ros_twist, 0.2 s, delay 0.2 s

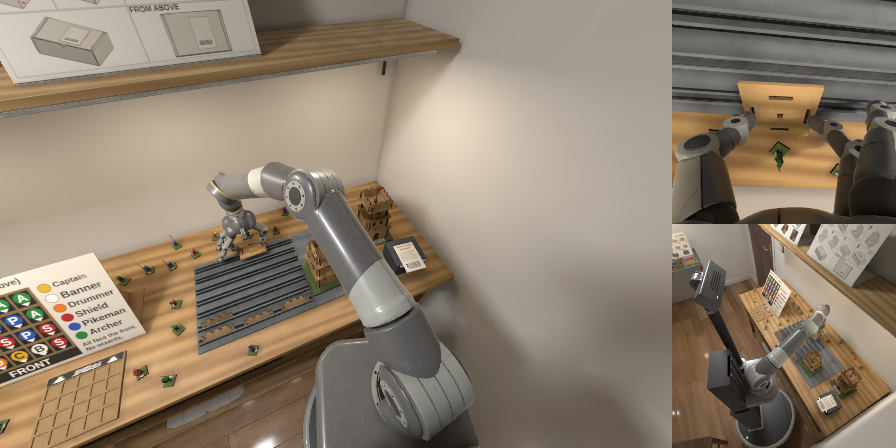R 591 446 865, -6 0 -100, -33 94 2, 70, tips 0 -50 176, 30 111 168, 0 44 178, -30 111 167. Base. Camera 17 150 1646, 64 -5 -77, -8 -100 0

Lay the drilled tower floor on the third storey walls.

twist: {linear: {x: -0.001, y: -0.001, z: 0.108}, angular: {x: 0.00, y: 0.00, z: 0.00}}
gripper: {position: 0.055}
thumb: {thumb_x: 0.000, thumb_y: 0.000, thumb_z: 0.000}
index: {index_x: 0.000, index_y: -0.020, index_z: 0.012}
middle: {middle_x: 0.000, middle_y: 0.000, middle_z: 0.000}
ring: {ring_x: 0.000, ring_y: -0.020, ring_z: 0.012}
cmd_vel: {linear: {x: 0.000, y: 0.000}, angular: {z: 0.00}}
